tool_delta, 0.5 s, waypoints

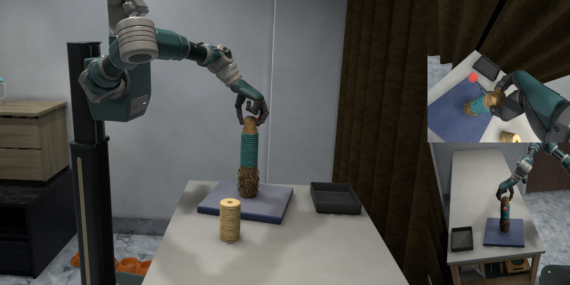R 120 291 1350, -1 100 -1, 100 0 -9, 35, tips 15 21 124, 24 71 125, 6 72 125, -10 41 57, -22 41 52. Base. Camera 574, 0 26 97, 100 -1 0

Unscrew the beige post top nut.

R499501498499500401486t501524494i498491498m500488496r499502499l500500500 B499500500
